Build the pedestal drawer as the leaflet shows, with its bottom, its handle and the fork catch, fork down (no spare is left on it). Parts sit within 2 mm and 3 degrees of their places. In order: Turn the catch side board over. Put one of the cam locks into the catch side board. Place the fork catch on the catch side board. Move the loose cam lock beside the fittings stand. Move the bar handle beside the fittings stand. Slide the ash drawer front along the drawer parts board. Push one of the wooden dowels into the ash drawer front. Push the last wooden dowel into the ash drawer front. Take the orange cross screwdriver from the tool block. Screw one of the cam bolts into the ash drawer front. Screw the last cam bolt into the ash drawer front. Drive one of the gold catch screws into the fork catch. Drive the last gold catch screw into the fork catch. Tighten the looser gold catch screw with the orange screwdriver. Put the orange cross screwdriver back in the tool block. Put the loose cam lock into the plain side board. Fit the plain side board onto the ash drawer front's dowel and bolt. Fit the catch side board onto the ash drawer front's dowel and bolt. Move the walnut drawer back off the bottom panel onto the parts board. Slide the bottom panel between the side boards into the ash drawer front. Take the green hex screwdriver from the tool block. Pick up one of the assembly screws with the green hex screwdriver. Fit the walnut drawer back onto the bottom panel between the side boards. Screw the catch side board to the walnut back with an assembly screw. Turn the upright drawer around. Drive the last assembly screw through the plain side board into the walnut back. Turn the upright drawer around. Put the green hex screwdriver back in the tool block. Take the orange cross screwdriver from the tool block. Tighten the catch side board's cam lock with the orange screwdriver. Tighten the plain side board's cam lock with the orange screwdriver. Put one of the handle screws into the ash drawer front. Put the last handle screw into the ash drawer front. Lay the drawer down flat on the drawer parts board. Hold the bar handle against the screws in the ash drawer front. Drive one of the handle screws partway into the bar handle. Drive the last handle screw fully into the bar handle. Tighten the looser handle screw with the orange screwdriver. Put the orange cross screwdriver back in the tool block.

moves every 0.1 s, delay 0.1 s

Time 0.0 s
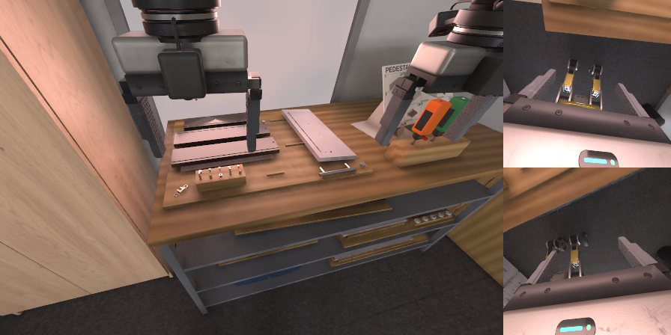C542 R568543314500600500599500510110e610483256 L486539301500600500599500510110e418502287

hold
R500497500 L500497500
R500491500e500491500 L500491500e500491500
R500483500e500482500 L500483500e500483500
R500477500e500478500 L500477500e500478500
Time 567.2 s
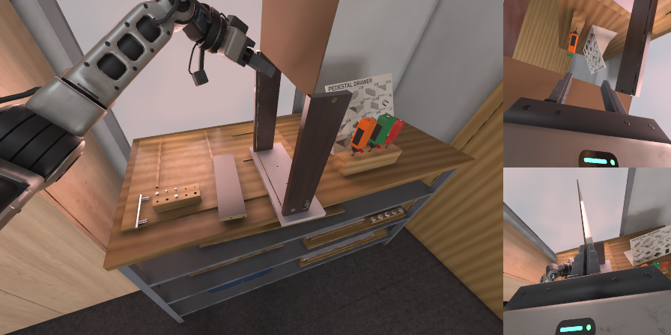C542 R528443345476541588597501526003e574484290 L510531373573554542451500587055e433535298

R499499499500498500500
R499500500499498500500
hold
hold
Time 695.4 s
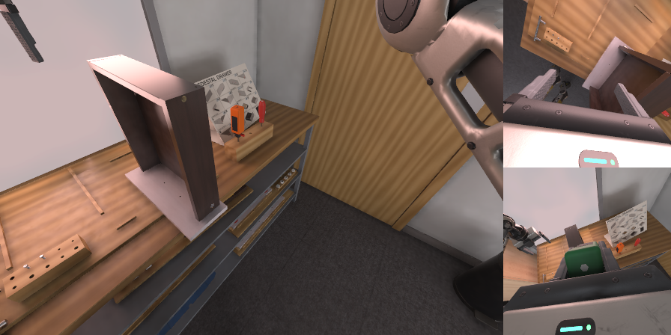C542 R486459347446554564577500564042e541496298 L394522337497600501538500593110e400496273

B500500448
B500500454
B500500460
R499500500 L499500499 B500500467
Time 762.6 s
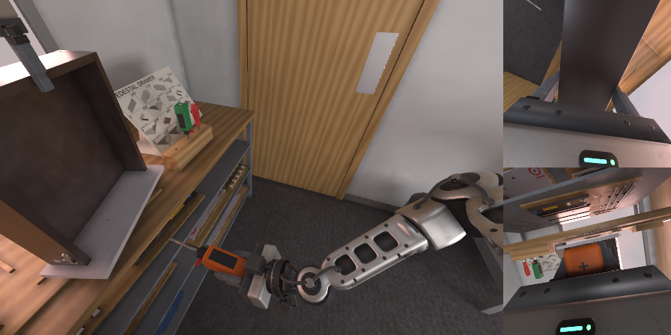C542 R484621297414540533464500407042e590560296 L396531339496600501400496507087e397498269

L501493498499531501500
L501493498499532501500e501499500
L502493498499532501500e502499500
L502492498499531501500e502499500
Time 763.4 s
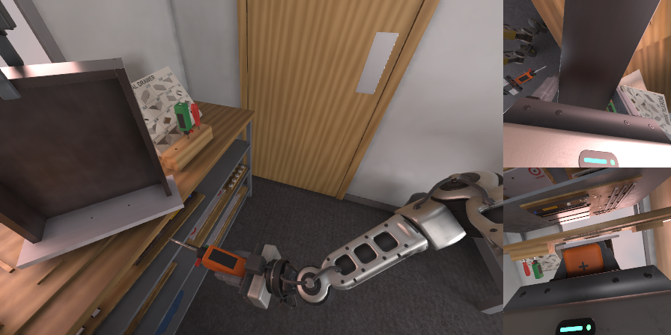C542 R484621297414540533464500407042e590560296 L396531339497600501462497593087e397499269

L501493498499532501500e502498500
L501492498499531501500e502499501
L502492498499526501500e502500500
L502492499499521501500e502500500
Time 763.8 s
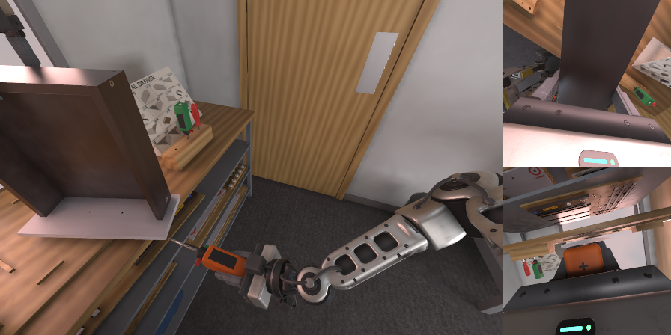C542 R484621297414540533464500407042e590560296 L396531339496600501506499600087e396500269

L502492498500516500500e501498500
L502493498500512500500e502498499
L501495498500506501500e502498499
L501497498e501499500
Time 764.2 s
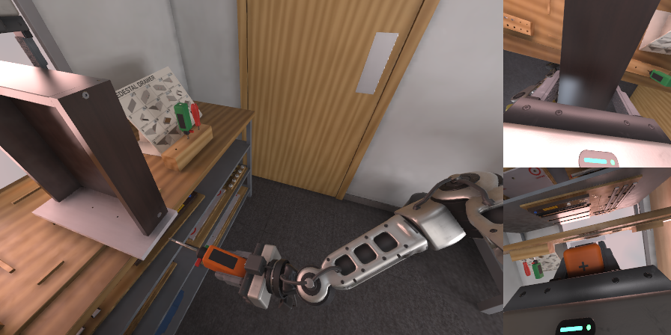C542 R484621297414540533464500407042e590560296 L396531339497600502535499594087e396501270

L500500498e499500498
L500503499500501501500e498503498
L500503499500501500500e498504498
L501502498e499500498
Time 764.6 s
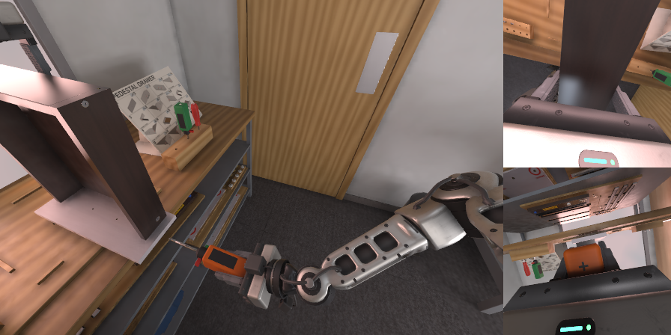C542 R484621297414540533464500407042e590560296 L396535339496600502535500593087e395502269

R501498499 L502499498e500500498
L501496498e501499499
Le502497500
L501493499
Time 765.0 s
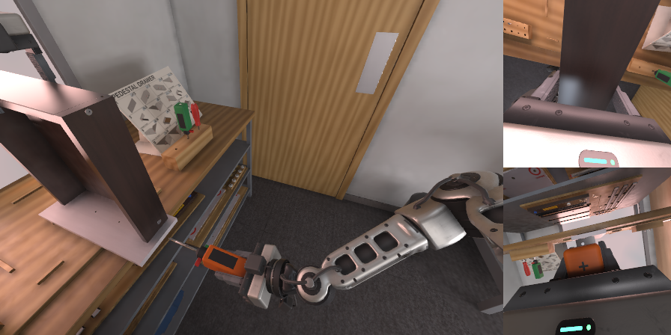C542 R484621297414539533464500407042e590560296 L395537339496600501536500593087e394503269

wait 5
R501499499
hold
hold
R497498504
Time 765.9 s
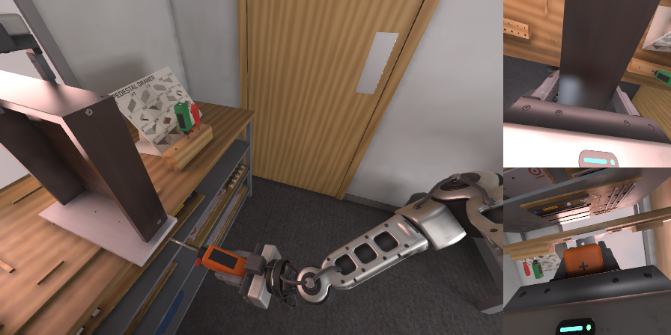C542 R484621297414539533464500407042e590560296 L395537339496600501536500593087e394503269

R492498510
R485498517
R482498522
R484498519
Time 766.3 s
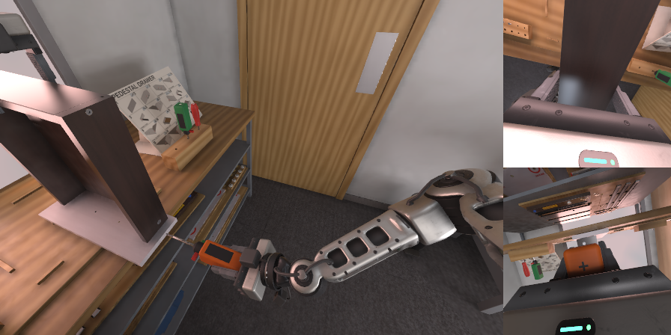C542 R480621302414539533464500407042e586560297 L395537339496600501536500593087e394503269

R490498512
R495498506
hold
hold
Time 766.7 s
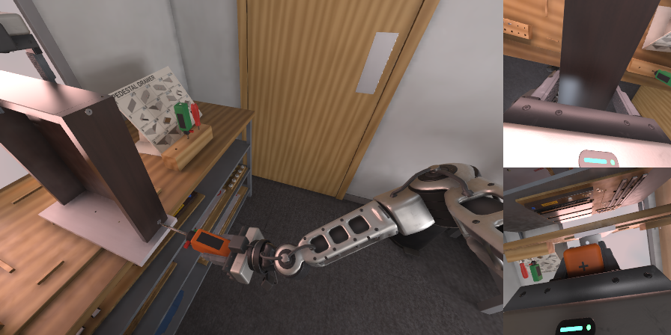C542 R475621308414540533464500407042e582559300 L395537339496600501536500593087e394503269

hold
hold
R501502501 L501494498
R499506503 L501496498
R497510505 L501499498499501501500
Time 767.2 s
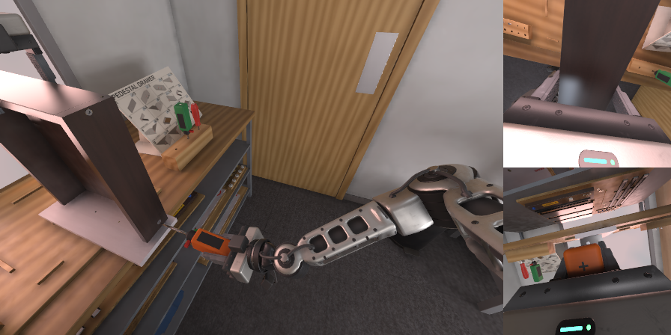C542 R475622309414539533464500407042e582560300 L395537339496600502536500593087e394503269

R497512507 L501502497
R496510507 L500506497498500501500
R495508506500500501500 L499509497
R494504504 L498510497497499501500
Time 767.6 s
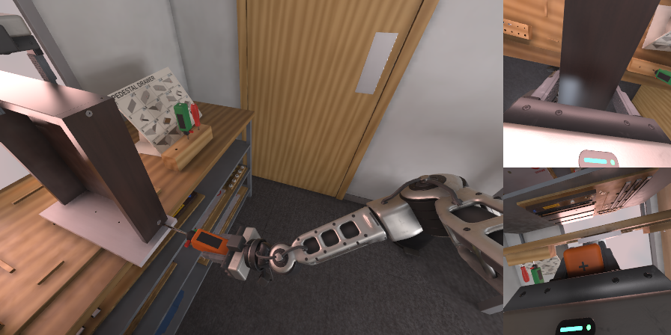C542 R472627312414539533464500407042e579564299 L395538339496600502536500593087e393503269

R495500502 L498512497
R496498501
R497498501
R498499501
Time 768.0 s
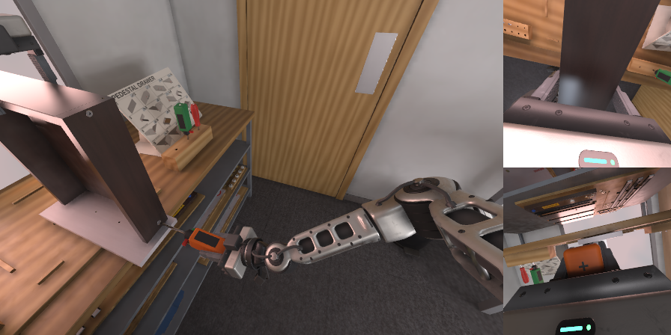C542 R470628313414539533464500407042e577565299 L395538339496600502536500593087e393503269

R499500502
R499499501
R499498500
R498498500
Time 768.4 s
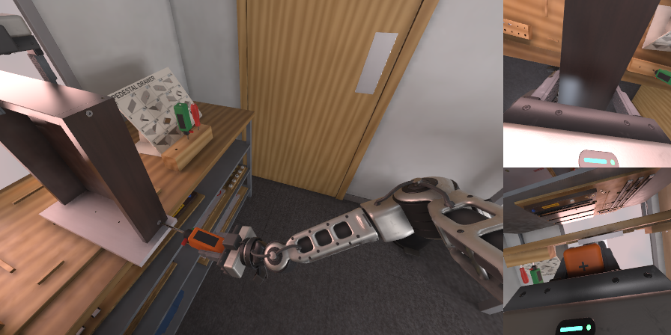C542 R470627314414539533464500407042e577566299 L395537339496600502536500593087e393503269

R498500500
R498500501
R499499502
R498498501
